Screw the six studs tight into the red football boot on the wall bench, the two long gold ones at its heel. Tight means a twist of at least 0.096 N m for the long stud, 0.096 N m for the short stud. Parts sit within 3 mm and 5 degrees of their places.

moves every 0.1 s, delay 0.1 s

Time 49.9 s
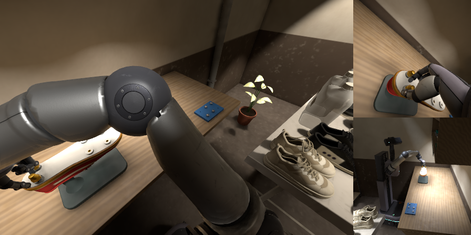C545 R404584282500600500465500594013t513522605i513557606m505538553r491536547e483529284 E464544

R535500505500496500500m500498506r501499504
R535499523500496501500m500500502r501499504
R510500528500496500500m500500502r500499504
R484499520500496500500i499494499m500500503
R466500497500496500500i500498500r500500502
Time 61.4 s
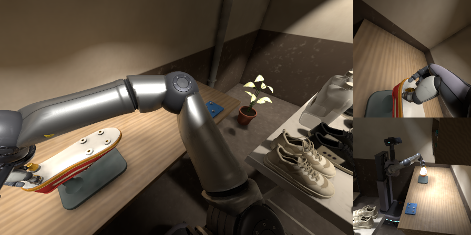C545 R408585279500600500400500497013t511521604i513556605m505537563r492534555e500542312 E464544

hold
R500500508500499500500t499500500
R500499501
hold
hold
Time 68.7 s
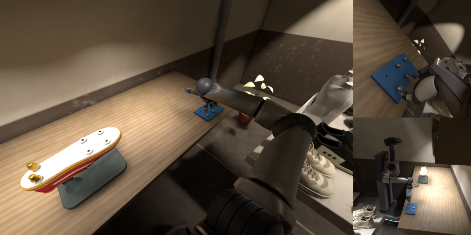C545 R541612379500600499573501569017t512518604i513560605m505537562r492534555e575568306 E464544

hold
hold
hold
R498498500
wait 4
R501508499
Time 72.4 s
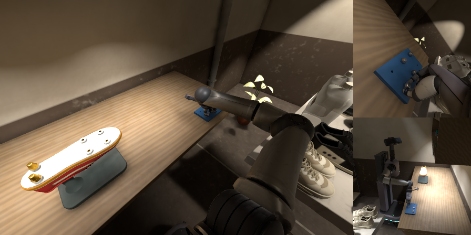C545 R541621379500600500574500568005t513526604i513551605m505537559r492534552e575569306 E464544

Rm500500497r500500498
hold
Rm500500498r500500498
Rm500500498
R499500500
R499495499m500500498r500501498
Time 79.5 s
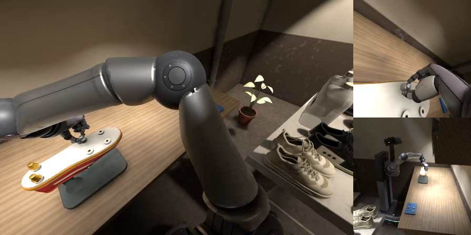C545 R422585315500600500494500600011t512522604i513554606m506538552r492536547e498527298 E464544

R476499494500497500500t501500500i500503500m500499504r500499503
R490500487500496500500m500499505r500498505
R513500484500496500500i499501500r500498506
R534499495500496500500i499500500m500500505r500499505
R539498512500496500500m500500505
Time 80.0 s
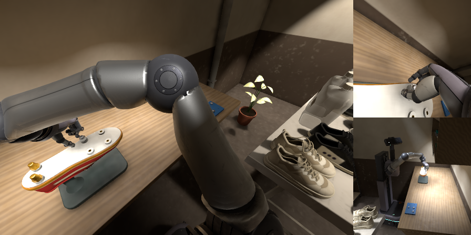C545 R421585311500600500490500599013t513522604i513559606m506537558r492534553e499527297 E464544

R517500524500496500500r500500502
R490499523500495500500i500494499
R467500506500495500500i500498499
R461500486501495499500
R483500474501496500500
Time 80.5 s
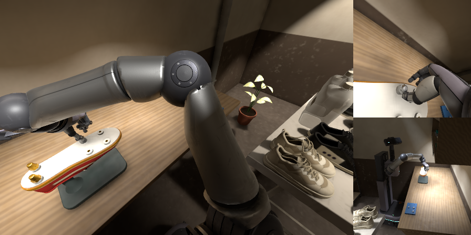C545 R419584317500600499483501599017t507517604i513556605m506537562r492534555e498529300 E464544

R510501476501496500500t507507500
R534500494500496501500t502502500
R539499514500496501500
R516500525500496500500t499500500
R488499522500496500500
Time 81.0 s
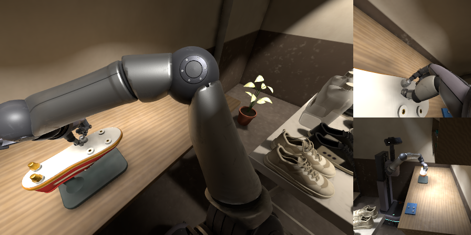C545 R426585315499600500478500598012t513523604i513557605m506537562r492534555e506527301 E464544

R466500502500495499500i500499500m500500501
R462500482500495499500
R485500472500495500500t506503500
R512501477500496500500t509506500
R534500497500496500500t503502500
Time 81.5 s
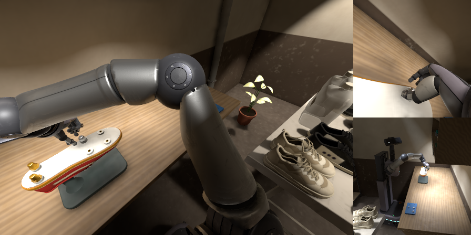C545 R419585312501600500472500596012t512522605i513557605m506537562r492534555e501528300 E464544

R537498517500496501500
R513499526500496500500t499500500
R485499520500496500500i499495500
R466500499500496500500
R464501479500495499500i500499500
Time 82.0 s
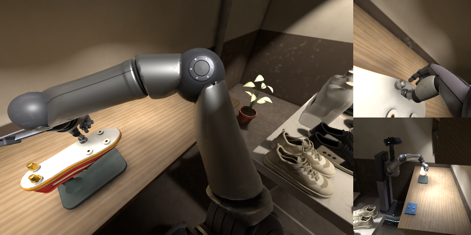C545 R422584318500600500467500594015t507519604i512556606m506537563r492534555e504529303 E464544

R488500471500495500500t506503500
R514502478500495500500t508506500
R534500501500496501500t503502500i500501500
R535499521500496501500t500501500
R511499527500496500500
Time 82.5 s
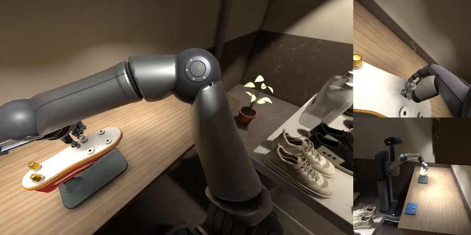C545 R425585313500600500461500592014t513522605i513561606m506537563r492534555e509528304 E464544

R484499519500496500500t499500500i499495499
R466500496500496499500i500498500
R466500476500496499500i500499500
R490500470500495500500
R517501479500495500500t508507500
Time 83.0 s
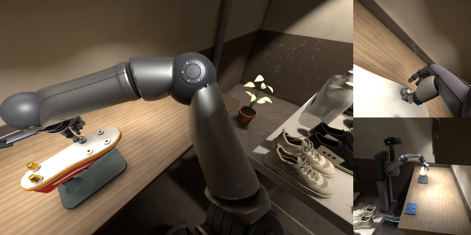C545 R418585313501600500455501590014t511520605i513556605m506537563r492534555e503530303 E464544

R534500504500496501500t503502500
R533499524500496501500t501501500
R508500528500496500500
R482499517500495500500i500495499
R466500493500495499500
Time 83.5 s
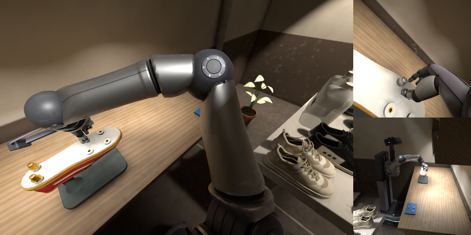C545 R424585318499600500450500587012t513523605i513557605m506537563r492534555e511530307 E464544

R468500472501496499500
R493500469501496500500
R518500481501496500500t507507499
R533499507500496501500t502502499
R531499527499495501500
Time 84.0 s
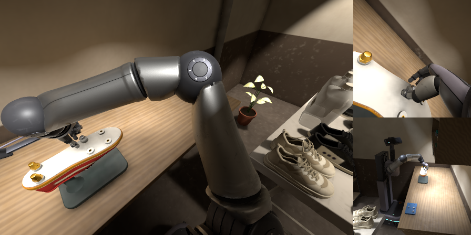C545 R423585311500600500445500583012t513523604i513558606m506537563r492534555e510529306 E464544

R505500529500496500500t499499500i499499500
R481500516500496500500i499495499
R467500489500496499500i500499500
R470500471500495499500
R491500477500495500500t505503500
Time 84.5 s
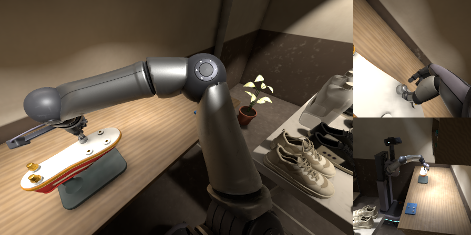C545 R419585315500600500440500580017t506517604i513557605m506537563r492534555e508532307 E464544

R510500496500496500500t508507500
R518500508t503503500
R515499509t501501500
R507499504500499500500
R501499500t499499500
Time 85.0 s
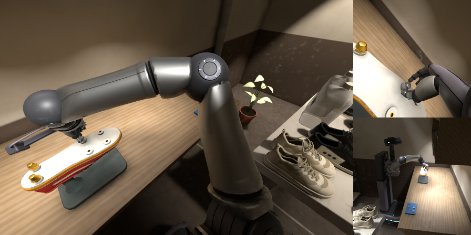C545 R422585315500600500437500578011t513523604i513557605m506537563r492534555e512531308 E464544

hold
hold
R488500489500499500500
R481500480500497500500
R494500481500496500500
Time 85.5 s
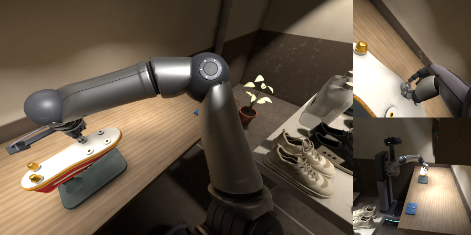C545 R420585313500600500436500577012t513522604i513557605m506537563r492534555e509531307 E464544

R517500492500496500500
R529499515500496501500
R525499531500495501500
R501500529500496500500
R478500513500496500500i499494499
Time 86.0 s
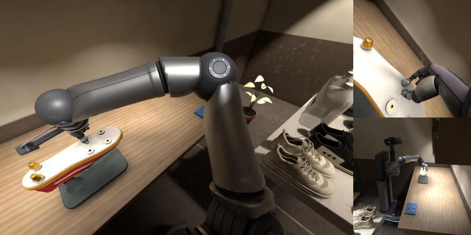C545 R426585317499600500432500573013t513522604i513558606m506537563r492534555e517533310 E464544

R469500486501496499500i500498500
R475500466501495499500
R501499469500495500500t505503500
R522500486500495500500t507507500
R531499515500496500500t502503500
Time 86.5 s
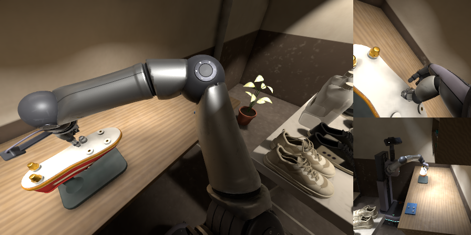C545 R421585311500600500428500569012t513521605i513556606m506537563r492534555e513532309 E464544

R523500533500496500500t500501500
R498500529500496500500i499498499
R477500510500496500500
R470500482500496500500
R478500463500496500500
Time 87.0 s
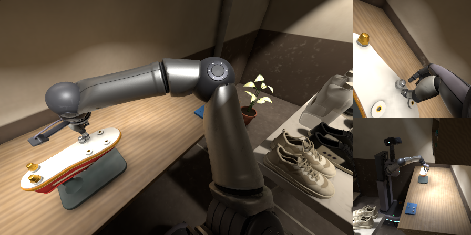C545 R421585317500600500424500565014t508520605i513556605m506537563r492534555e513535311 E464544

R503500469500495500500
R524499488500495500500t508506499
R530499518500495500500t502502500
R520499535500496500500
R495500529500496500500
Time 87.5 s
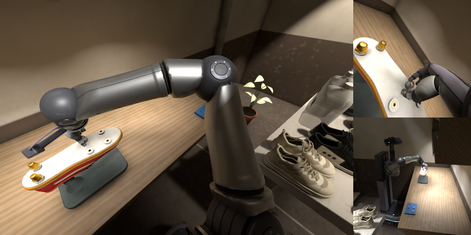C545 R425585315500600500420500560014t513522605i513561606m506537563r492534555e519535313 E464544

R476500508500496500500
R472500480500496500500
R482500462501496500500
R506500469500495500500
R524500490501495500500t507506499
